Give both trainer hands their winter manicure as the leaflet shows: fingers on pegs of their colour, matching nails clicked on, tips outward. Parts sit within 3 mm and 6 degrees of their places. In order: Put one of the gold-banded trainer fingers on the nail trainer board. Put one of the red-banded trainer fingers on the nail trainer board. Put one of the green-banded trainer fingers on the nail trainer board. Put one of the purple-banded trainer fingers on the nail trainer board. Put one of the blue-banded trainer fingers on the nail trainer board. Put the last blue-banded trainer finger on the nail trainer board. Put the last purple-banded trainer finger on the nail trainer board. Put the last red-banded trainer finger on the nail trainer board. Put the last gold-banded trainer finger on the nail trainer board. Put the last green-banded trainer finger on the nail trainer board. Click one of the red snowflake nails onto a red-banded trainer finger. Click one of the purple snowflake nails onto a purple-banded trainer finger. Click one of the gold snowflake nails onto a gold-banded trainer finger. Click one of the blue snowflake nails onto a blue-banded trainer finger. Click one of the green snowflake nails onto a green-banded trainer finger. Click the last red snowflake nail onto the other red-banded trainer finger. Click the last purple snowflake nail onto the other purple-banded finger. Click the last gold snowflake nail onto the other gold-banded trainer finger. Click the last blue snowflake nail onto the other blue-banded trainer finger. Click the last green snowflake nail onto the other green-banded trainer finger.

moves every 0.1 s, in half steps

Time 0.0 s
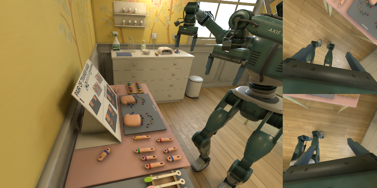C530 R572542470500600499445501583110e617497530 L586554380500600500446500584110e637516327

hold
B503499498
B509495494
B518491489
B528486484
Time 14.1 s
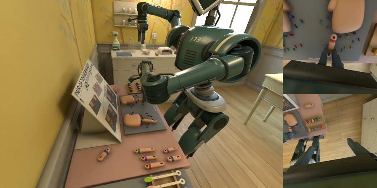C530 R502542511500600499477501597110e565497551 L510614426500600500501500600016e516553350

L500518500
L500518500
L500514500
L500510500
hold
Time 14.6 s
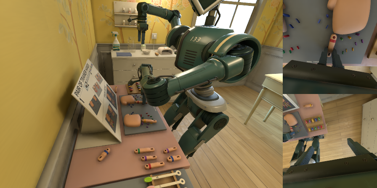C530 R502542511500600499477501597110e565497551 L510618426500600500501500600016e517555351

hold
L500502500500500500510
L500502500500500500505
hold
hold
L500498500
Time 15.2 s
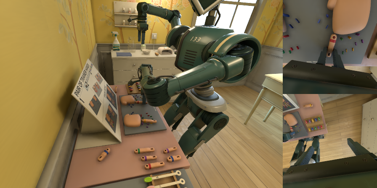C530 R502542511500600499477501597110e565497551 L510618426500600500501500600021e517556350

L500480500
L501462493
L501454462500498500500
L501458429500496500507e514470430
L502474403500494500500e530470405
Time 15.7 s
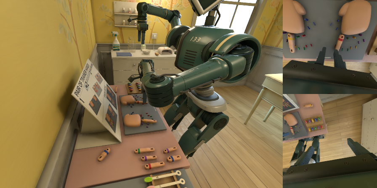C530 R502542511500600499477501597110e565498551 L510608416499600500499500600028e518551342

L504492388499494498500
L504500384499494498500
L504500384500494500500
L504500384500494500500
L504500384499494498500
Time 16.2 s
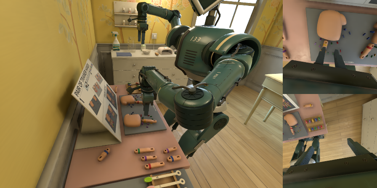C530 R502542511500600499477501597110e565497551 L511608384500600501493499600028e534546315

L503500385499494498500
L502500383500494500500e590472433
L503500385500494500500
L503502386500494500500
L502512394500494500500
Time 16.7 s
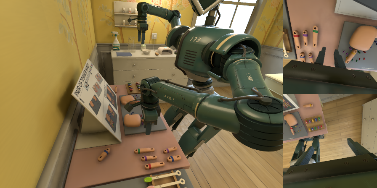C530 R502542511500600499477501597110e565498551 L512608356500600501489499599028e559540298

L503524404498494501500
L501534438
L501538473
L499526494
hold
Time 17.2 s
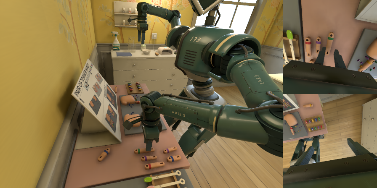C530 R502542511500600499477501597110e565498551 L512616342500600500486500599028e568541295

hold
hold
L502502495500496500500
L503506492500494500500
L501510493
L501512497
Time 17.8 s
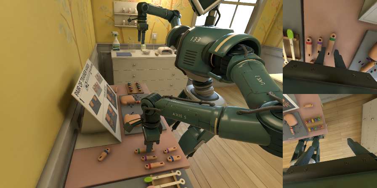C530 R502542511500600499477501597110e565498551 L512617340500600500484500599028e569541294

L500516500
L500520500
L500516500
L500508500
hold
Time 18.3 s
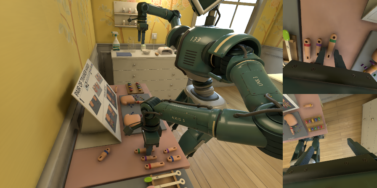C530 R502542511500600499477501597110e565498551 L512621340500600500484500599028e568543295

hold
L500500500500500500472
hold
hold
hold
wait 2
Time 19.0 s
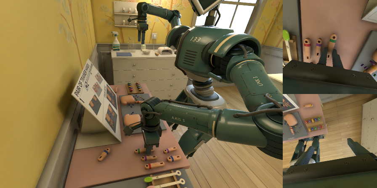C530 R502542511500600499477501597110e565498551 L512621340500600500484500599017e568543295

L501478502
L501454506
L505440531e489478500
L508442562502498499500
L512462594
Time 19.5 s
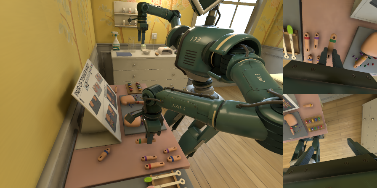C530 R502542511500600499477501597110e565497551 L513611345500600500483500599017e566539295

L516488613499496498500
L518500622
L516502622500498500500
L515502621500498500500e403524566
L514504612500496500500
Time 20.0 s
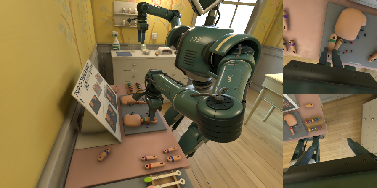C530 R502542511500600499477501597110e565498551 L518608379500600500480500598017e542546308

L510516579
L506526543
L503520516
hold
hold
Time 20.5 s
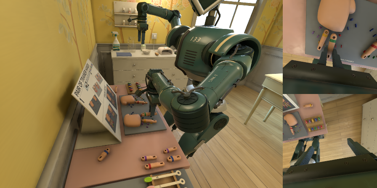C530 R502542511500600499477501597110e565498551 L519612391500600500479500598017e534550317

hold
L499506498
L497512497
L497516497
L499516498
